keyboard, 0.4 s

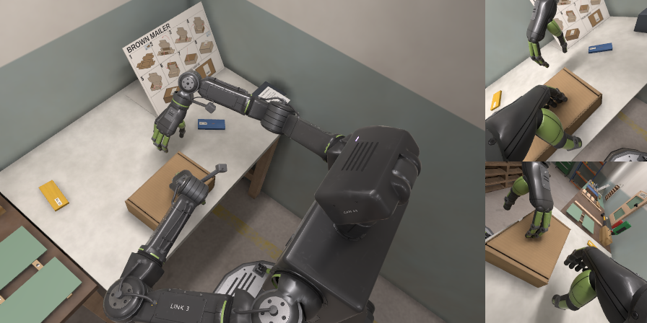R -118 952 690, 0 100 0, -61 0 -79, 65, tips 15 6 124, 21 87 125, 4 87 125, -13 88 122, -27 88 110. L -32 980 521, 25 97 6, 60 -11 -79, 82, tips 15 0 125, 21 -94 126, 4 -100 125, -13 -95 122, -27 -93 108. Base. Camera 1883, 11 83 55, 99 -13 0

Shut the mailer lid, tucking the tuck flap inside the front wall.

R> d5 r7 w3 L> d1 f8 s1 x4 middle 0 5 0
